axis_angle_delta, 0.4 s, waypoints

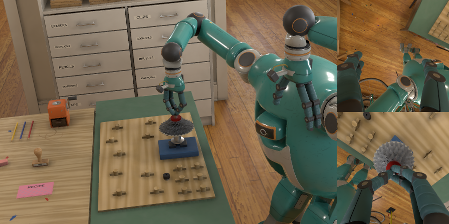R 338 -327 191, 1 1 -100, 36 -93 0, 0, tips 0 -8 145, 12 5 146, -12 3 146. L 302 320 470, 0 0 -100, 0 -100 0, 126, tips 0 75 145, 12 -74 147, -12 -74 147. Base. Camera 1024 1226 1092, -34 -81 -47, -90 42 -7

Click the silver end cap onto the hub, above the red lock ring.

right position: 0.0 0.0 -1.0; rotation: 0.18 0.98 -0.03 0.5; thumb: 0.0 0.5 -0.2; index: 0.0 -0.2 -0.1; middle: 0.0 -0.3 -0.1
left position: 0.0 0.0 0.0
base: 0.0 0.0 0.0
